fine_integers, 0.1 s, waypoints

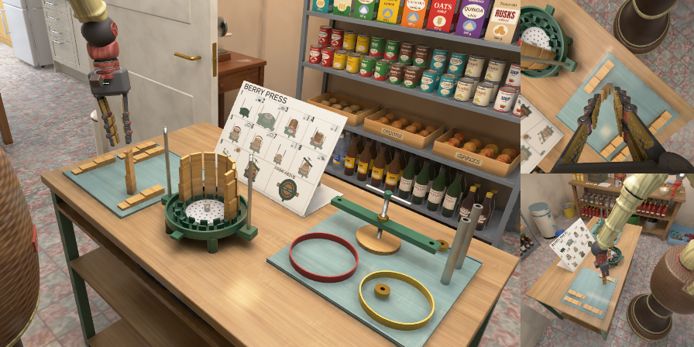R 415 350 187, 5 -16 -99, -91 39 -11, 24. Base. Camera 314 -773 678, 37 79 -48, 91 -40 4
41529,34965,18740,16883,-25850,2555,2420,0,0,0

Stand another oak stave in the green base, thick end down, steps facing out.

42973,34134,18159,15514,-27281,408,2420,3,-1,-1
